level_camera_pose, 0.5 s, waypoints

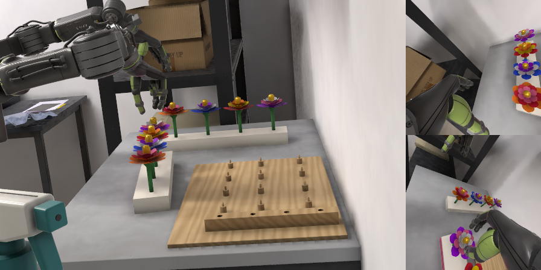R -176 305 1620, 1 100 0, 67 -1 74, 40, tips 14 19 125, 24 74 126, 6 75 125, -10 40 64, -22 40 58. L -184 247 1926, 0 100 0, -80 0 -60, 96, tips 15 12 123, 21 -106 124, 4 -106 125, -13 -107 122, -28 -104 102. Base. Camera 482, -2 24 97, 100 10 0
R456576655501600500567499574040t500500500i500500500m500500500r500500500l500500500 L454562731500600500420500440096t500500500i500500500m500500500r500500500l500500500 B500500500

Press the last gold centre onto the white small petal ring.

R433568664501600500567499574040i499500500r500500501l500499502
